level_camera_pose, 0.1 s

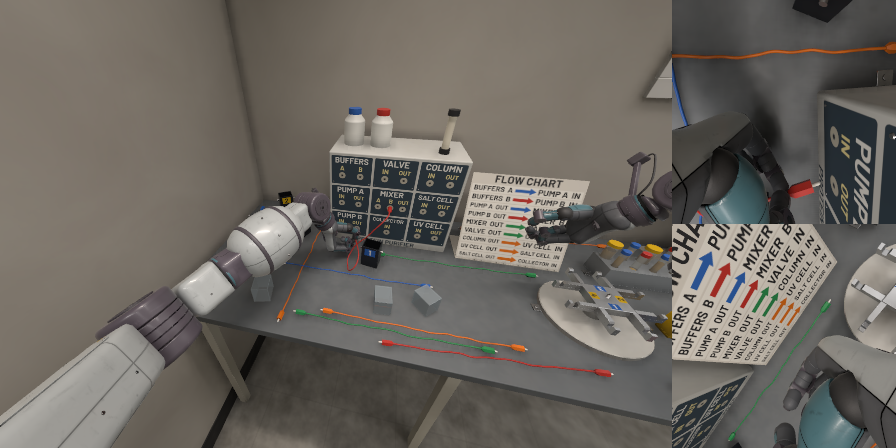R 487 370 509, -89 33 33, 42 87 27, 7, tips 24 39 133, 26 78 136, 8 54 93. L 76 556 690, 88 37 30, 37 -93 6, 0, tips 24 -49 134, 28 -66 136, 9 -55 81. Base. Camera 1414, 0 58 82, 100 0 0
R622593377411533533542587527007t500500500i500500500m500500500 L519639423588537530537407506000t500500500i500500500m500500500 B500500500

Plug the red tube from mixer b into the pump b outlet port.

R622593377411532533542587527007t500499500m500500499 L519641424588537531537407506000t500496497i501506496m500500504
